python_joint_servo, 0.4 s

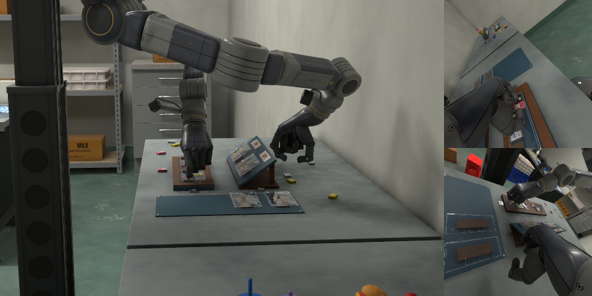R joints 27 74 -90 57 111 -92 -108, 482 -120 78, 0 0 -100, -73 68 0, 17, tips 17 25 106, 17 69 108, 7 44 74, -10 40 66, -21 39 60. L joints 37 69 -127 118 47 -33 12, 242 -7 20, -4 -1 -100, -5 100 0, 11, tips 17 -28 106, 18 -65 108, 6 -44 72, -10 -41 63, -22 -39 56. Torso joints 570. Base. Camera 191 -1601 407, 8 98 -19, 100 -8 0
right.servo_j([0.466, 1.287, -1.566, 0.996, 1.944, -1.609, -1.876])
right.gripper.move(0.017)
right.move_thumb(0.017, 0.025, 0.106)
right.move_index(0.017, 0.069, 0.108)
right.move_middle(0.007, 0.044, 0.074)
right.move_ring(-0.010, 0.040, 0.066)
right.move_little(-0.021, 0.039, 0.060)
left.servo_j([0.638, 1.210, -2.224, 2.060, 0.813, -0.581, 0.217])
left.gripper.move(0.011)
left.move_thumb(0.017, -0.028, 0.106)
left.move_index(0.018, -0.065, 0.108)
left.move_middle(0.006, -0.044, 0.072)
left.move_ring(-0.010, -0.041, 0.063)
left.move_little(-0.022, -0.039, 0.056)
torso.move(0.570)
base.move(0.000, 0.000, 0.000)

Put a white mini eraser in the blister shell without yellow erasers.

right.move_middle(0.007, 0.044, 0.073)
left.servo_j([0.721, 1.269, -2.142, 2.140, 0.840, -0.659, 0.297])
left.move_thumb(0.018, -0.029, 0.106)
left.move_middle(0.006, -0.044, 0.073)
left.move_ring(-0.010, -0.041, 0.066)
left.move_little(-0.021, -0.039, 0.059)
